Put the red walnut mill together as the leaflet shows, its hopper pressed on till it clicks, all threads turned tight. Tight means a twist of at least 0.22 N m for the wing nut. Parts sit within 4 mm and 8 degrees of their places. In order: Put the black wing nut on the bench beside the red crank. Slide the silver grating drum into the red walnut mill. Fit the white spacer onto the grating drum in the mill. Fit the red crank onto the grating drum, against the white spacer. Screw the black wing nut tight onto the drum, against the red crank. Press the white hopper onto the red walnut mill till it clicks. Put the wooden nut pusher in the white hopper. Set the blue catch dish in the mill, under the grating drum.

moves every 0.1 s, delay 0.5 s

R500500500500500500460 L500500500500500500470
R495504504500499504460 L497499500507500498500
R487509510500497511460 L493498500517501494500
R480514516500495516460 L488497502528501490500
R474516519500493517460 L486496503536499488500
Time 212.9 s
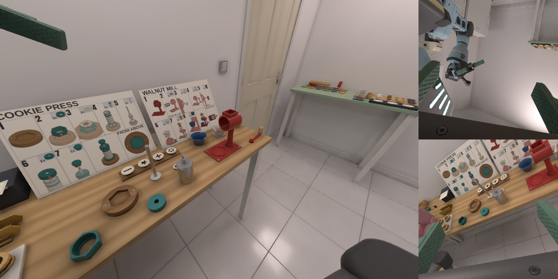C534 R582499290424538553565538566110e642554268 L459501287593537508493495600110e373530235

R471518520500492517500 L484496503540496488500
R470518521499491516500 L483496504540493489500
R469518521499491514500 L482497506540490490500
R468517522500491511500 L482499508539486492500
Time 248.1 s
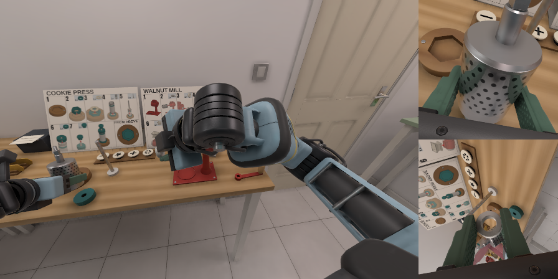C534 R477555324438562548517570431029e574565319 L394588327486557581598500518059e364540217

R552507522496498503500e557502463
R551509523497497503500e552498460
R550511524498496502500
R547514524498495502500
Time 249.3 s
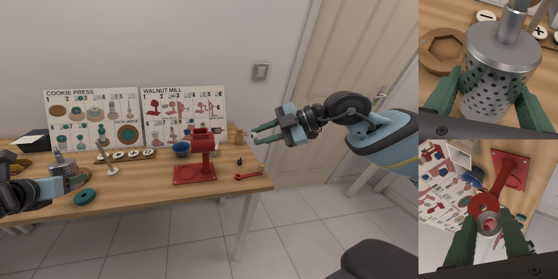C534 R539561347425557533510559420029e631567284 L394588327486557581598500518059e364540217

L512497506498504510500
L526493512496507521500
L538490518493510530500e521476547
L543488521492512534500e532471556
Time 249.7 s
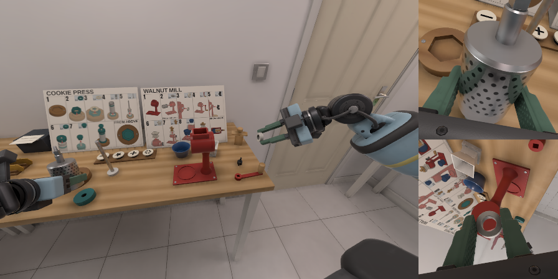C534 R544563349424557531511559420029e633566282 L394588327486557581598500518059e364540217

L545486523492512537500e540469557
L545486523492512538500e546472554
L546487522492513537500e552474549
L547486522493513536500e556475543
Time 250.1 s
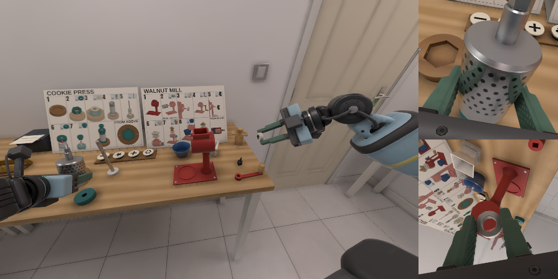C534 R544563349424557531511559420029e633566282 L399586330481557580598515512059e367537224

L548488520493512534500e560479538
L549489519493511532500
L547490517494510529500
L544493514495508525500
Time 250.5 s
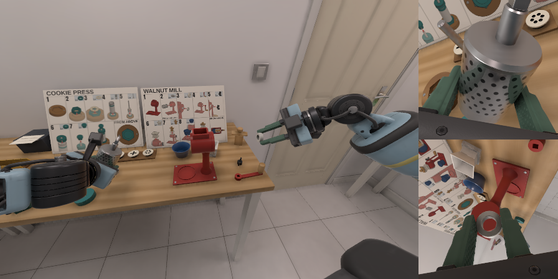C534 R544563349424557531511559420029e633566282 L418581339466552578577564491059e383525247

L538495509497505516500
L531497506498503507500
L526499504
L524500503
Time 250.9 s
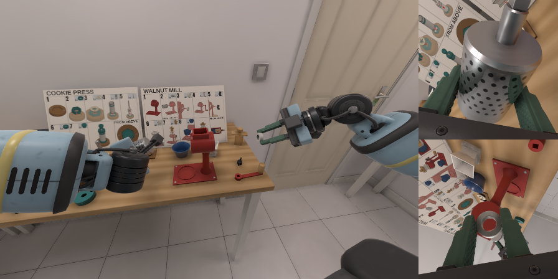C534 R544563349424557531511559420029e633566282 L441576349456538581527592471059e414515266

L521500503
L517500503
L509500501
L503500500
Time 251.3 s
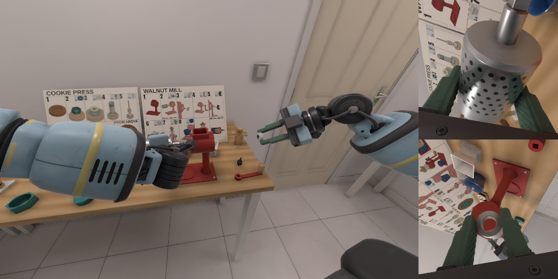C534 R544563349424557531511559420029e632566282 L455574352454532583505594466059e426515270

hold
hold
L503500500
L506499500500500501500
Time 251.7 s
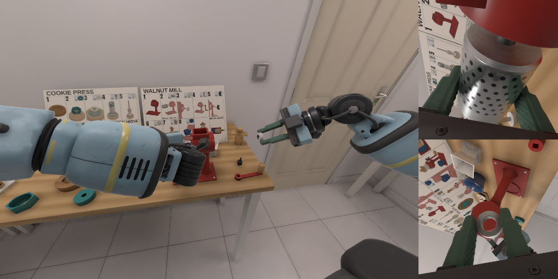C534 R544563349424557531511559420029e633566282 L464574354454533583505594466059e434517272

L510499500
L511499500
L513500501
L514499502e507508504
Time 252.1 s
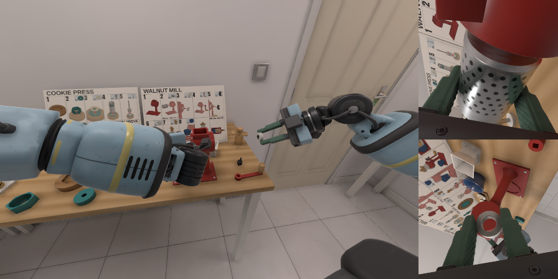C534 R544563349424557531511559420029e633566282 L465574354454533583505594466059e434517272

L515499502e506513506
L515500502e504515506
L514500502e505513505
L512500501e505511504
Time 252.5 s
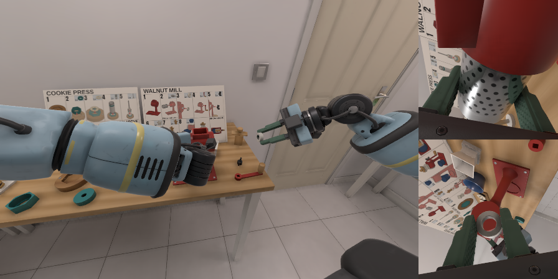C534 R544563349424557531511559420029e633566282 L469574354454532583504594466059e437517273

Le502506502
L502499500
L500499500
hold
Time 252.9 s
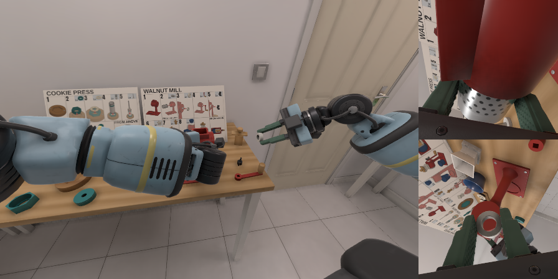C534 R544563349424557531511559420029e633566282 L475574355454532583505594466059e440522275

L500500500500500500540
L500500500500500500540
L500500500500500500540
hold
hold
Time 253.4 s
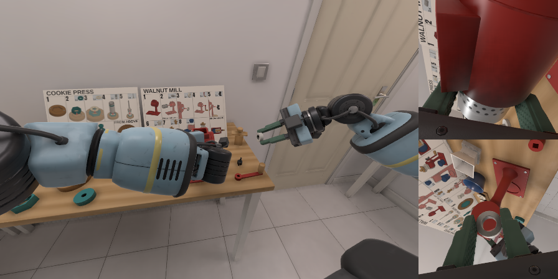C534 R544563349424557531511559420029e633566282 L477574355454532583504594466059e441525276

hold
R499501501 L500500500501501500500
R493506503499497500500 L500499499503507498500
R486511506498495499500 L500499499505515496500
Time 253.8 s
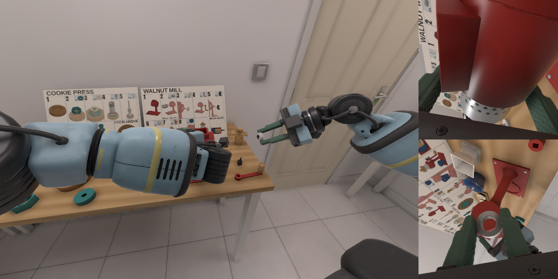C534 R544563349424557531511559420029e633566282 L477574355454532583504594466096e441525276

R480516508497495499500 L498498500506521494500
R478518509497495499500 L498499499507525493500
R477521510498496500500 L498499498507527493500
R477522511499498500500 L498499497506528494500
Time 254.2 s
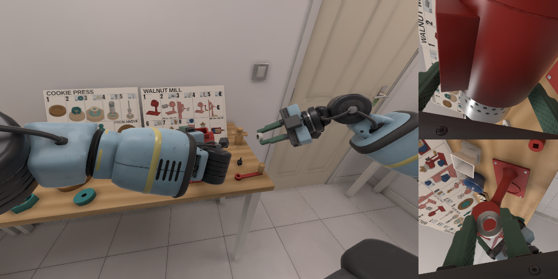C534 R543564350424557531512559420029e632566282 L478574355455531584504594467099e441525276

R479519511501502500500 L497499498505529494500
R481513510503506501500 L496499498505529494500
R483508507504507501500 L495500498504529495500
R485506504503506500500 L496500498503528495500
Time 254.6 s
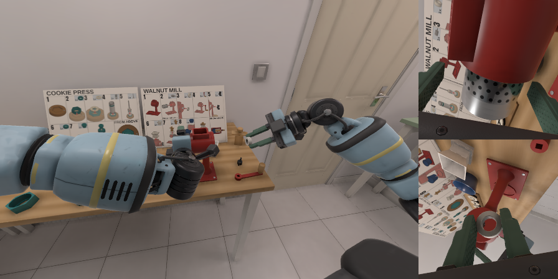C534 R534572354422559522519555419029e622575291 L477573354493524597503597476099e420522272

R488503502 L495500499502525496500
R491501500 L495501500501520497500
R495500499 L496500501501512498500
L498500501
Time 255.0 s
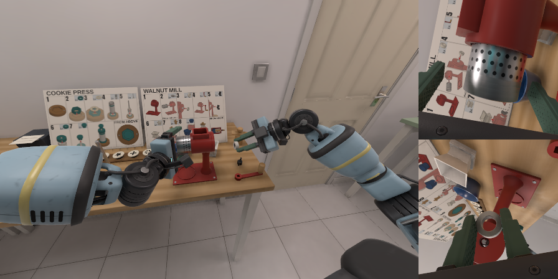C534 R525578358423558528514558420029e617580294 L476572353535517592503598481099e400529264

hold
R501500500
hold
hold
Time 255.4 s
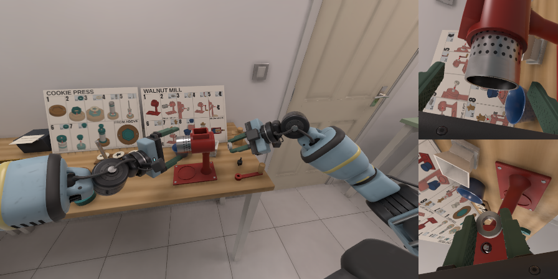C534 R521579359424558531512559420029e615581295 L474573352559513579502598482099e389540258

L500500500500500500460
L500500500500500500460
L500500500500500500460
L500500500500500500460
L500500500500500500460
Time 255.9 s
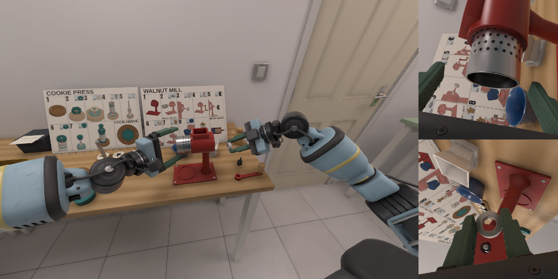C534 R521579359424557531512559420029e615581295 L474573352561512578502598483099e388544257

L500500500500500500490
L503500500500500500490
L507500501501500500490
L511500502502500500500
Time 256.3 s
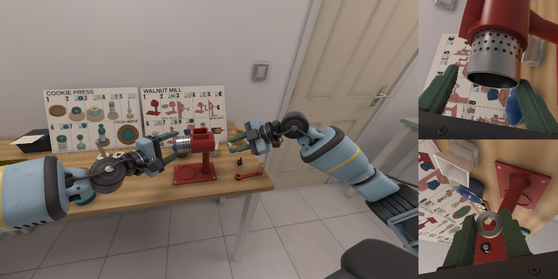C534 R521579359424558531512559420029e615581295 L474573352561512578502598483060e388544257

L514500502503500501500
L516499502503500501500
L521499501502501500500
L524499501502502500500
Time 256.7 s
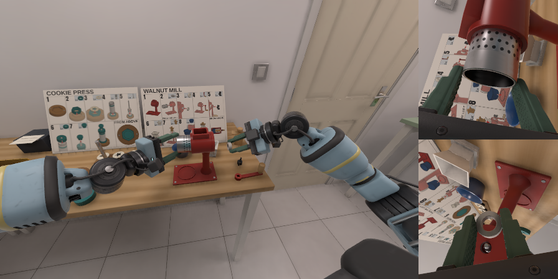C534 R521579359424558531512559420029e615581295 L474573352561512579503598483059e388544257

R503501501500500501500 L525499501
L523499501
L517498500500503499490
L517498500500503499490
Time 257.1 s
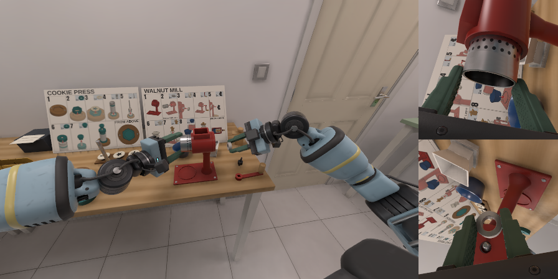C534 R522579359424558531512559420029e616581296 L478573354559510580502599487060e392544260

L517498500500503499490
hold
hold
hold
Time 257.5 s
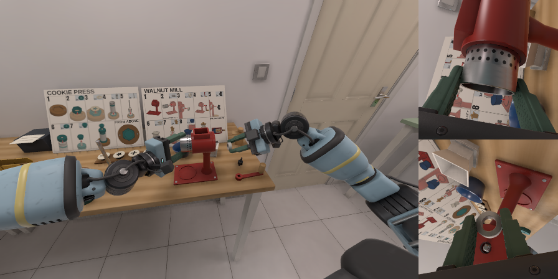C534 R522579359424557531512559420029e616581295 L480573354558509581501599488059e394543262

L518498500500503499532
hold
hold
L501500501500500500500 B500500500
L497500500
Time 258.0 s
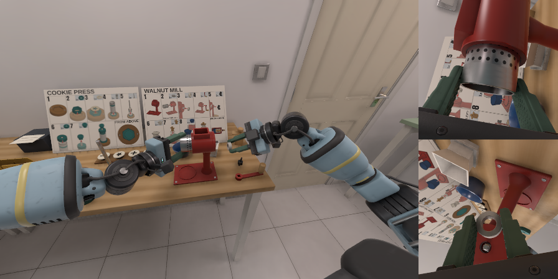C534 R522579359424557531512559420029e616581295 L480573354558510581501599488058e394543261

L498499500501500500483
L500500500
hold
L498498500
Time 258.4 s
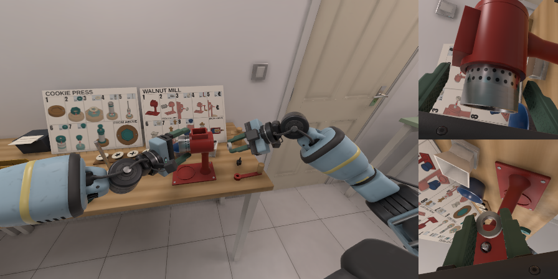C534 R521579359424557531511559420029e615581295 L483572354560510579500599487090e394543263

L492499499500500499500
L485500498
L481501497500500499500
L484502498500500499500
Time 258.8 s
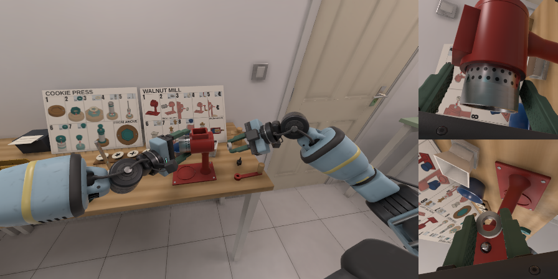C534 R521579359424557531512559420029e615581295 L483573354560510579500599488074e394543263

L491502499
hold
hold
hold
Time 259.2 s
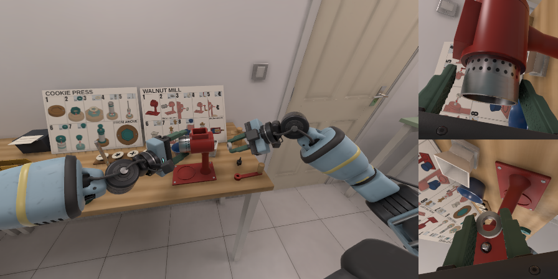C534 R521579359424557531512559420029e615581295 L480573353560509579501599488073e392545261

L500500500500500500460
L500500500500500500460
L500500500500500500460
L500500500500500500460
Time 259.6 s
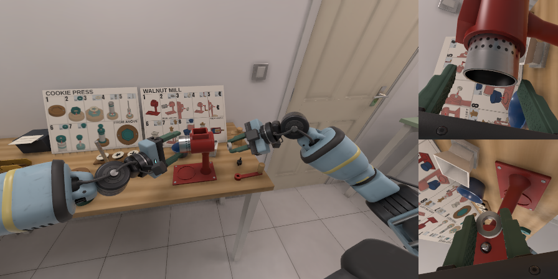C534 R521579359424557531512559420029e615581295 L476573353560509579502599488073e389547258

L500500500500500500490
L500500500500500500490
L500500500500500500490
hold
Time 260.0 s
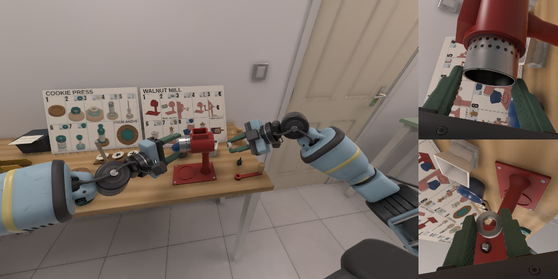C534 R521579359424557531512559420029e615581295 L476573353560509579502599488059e389547258

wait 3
L501500500500500499500
L502500500
L504499500
L507499501
L508499501
L509500501
L508500501
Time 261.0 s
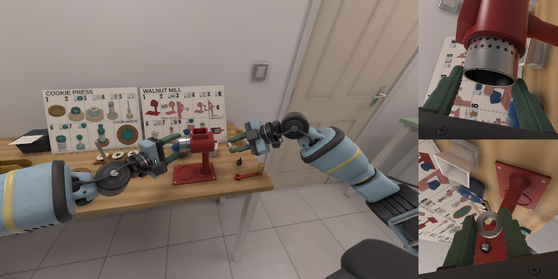C534 R521579359424557531512559420029e615581295 L476573353560508579503599487058e389547258

L508500501
L507499501
L505499501
hold
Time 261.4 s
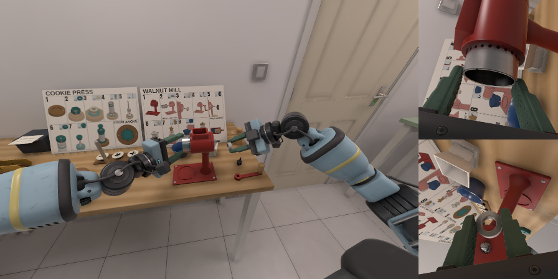C534 R521579359424557531512559420029e615581295 L478573353560509579503599487058e390547260

hold
hold
R498494500
R495489501
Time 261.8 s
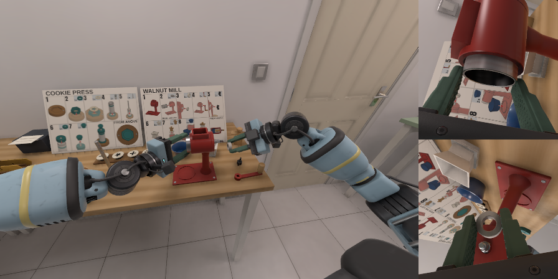C534 R521579359424557531512559420029e615581295 L481573354560509579503599487058e393546262

R491486501501500500500
R489486500
R487490499
R485496498500501500500
R485499498
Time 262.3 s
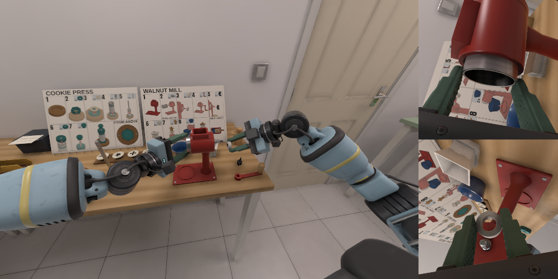C534 R521577359424557531512559420029e615581296 L481573354560508579503599487058e393546262

R486500498
R488500498
R490500498 L504500500
R492500499
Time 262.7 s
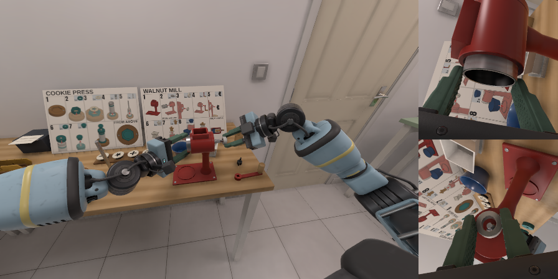C534 R515573358424557532511559420029e609580301 L481573354560508579503599487058e393546262

R493500499
hold
R499500500
hold
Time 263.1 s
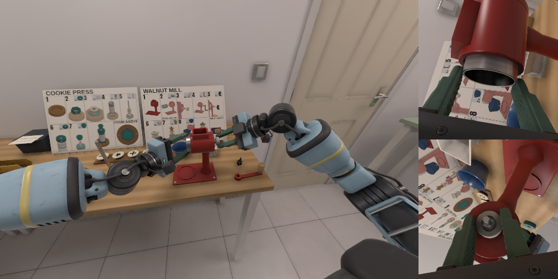C534 R509573358424557532511559420029e605581303 L481573354560508580503599488058e393546262

hold
R499500500500500500519
hold
hold
hold
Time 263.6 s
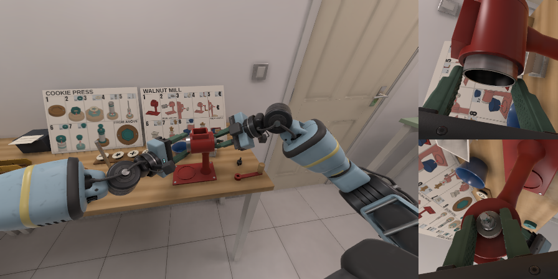C534 R507573357424557532511559420029e604581304 L481573354560508580503599488058e393546262

hold
hold
R505500502
R513500503
R523501504
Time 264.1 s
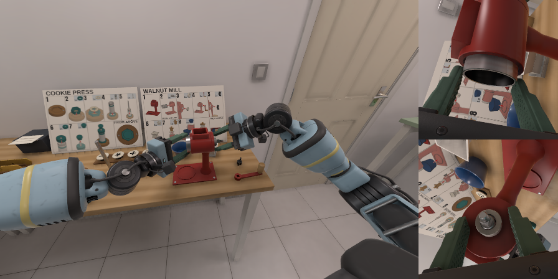C534 R507573357424557532511559420048e604581304 L481573354560508580503599488058e393546262

R529501504
R530500504505494496500
R527498504513484490500
R522498502520476485500
R518498499524470482500
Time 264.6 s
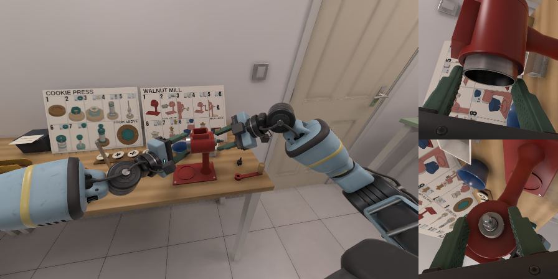C534 R510572358424557532511559420048e606581303 L482573354560508580503599488058e393545262

R514499496525466481500
R512500495525464482500
R509502493525463483500
R507503491524463484500
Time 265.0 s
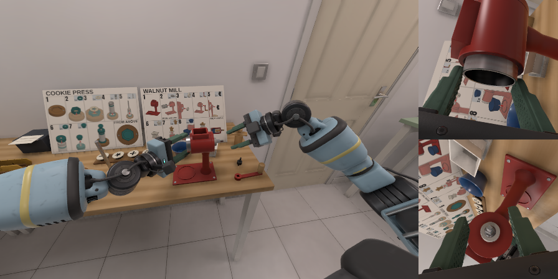C534 R522572359426561528529567431048e613578299 L481573354560508580503599488058e393545262

R506504490523462485500
R505506490522461487500
R504508490520460488500
R503509490519459488500
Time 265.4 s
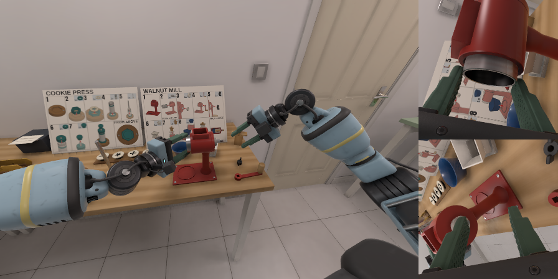C534 R528572357433572517570569483048e612573302 L481573354560508580503599488058e393545262

R502511490519458489500
R502513491518457489500
R503515491516457490500
R503516492514456491500e496493504
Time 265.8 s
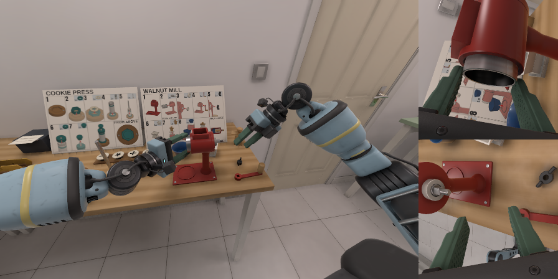C534 R530574353443582508575548546048e610570304 L481573354560508580503599488058e393545262

R503516494512460492500e498492503
R503514496509467494500
R502511497506477496500
R502505499
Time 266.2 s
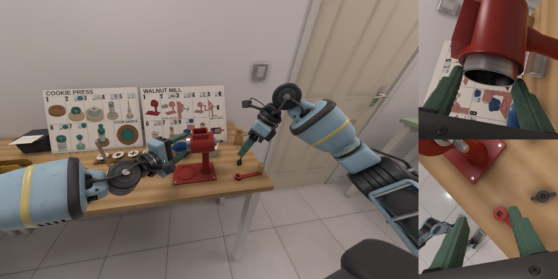C534 R531580348458591498529515595048e605569307 L481573354560508580503599488058e393545262

hold
R501500501500500500500
hold
R500500500
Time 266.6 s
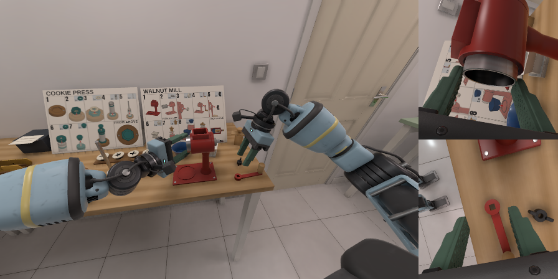C534 R532586346470595494481500598048e604568309 L481573354560508580503599488058e393546262

R500504500
R499512500
R498520501
R497524501
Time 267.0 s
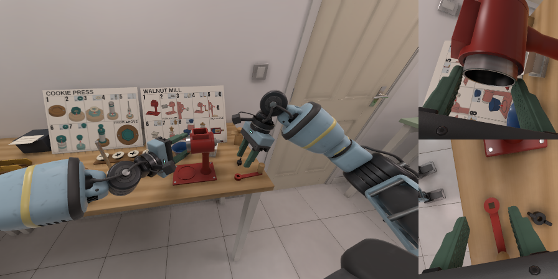C534 R532586346470595494479500598048e604568309 L481573354560508580503599488058e393546262

R497524500500499501500
R497523499
R497522499500500500500
R496520499
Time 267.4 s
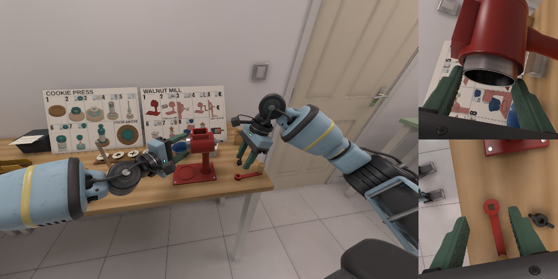C534 R531590346470595494479500598048e604569308 L481573354560508580503599488058e393546262

R496518499
R498515500
R499511500
hold
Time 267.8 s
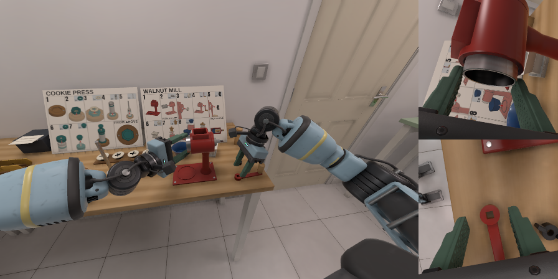C534 R530600346470595493478500598048e604573307 L481573354560508580503599488058e393546262

hold
hold
R501500500500500500460
R501500500500500500460
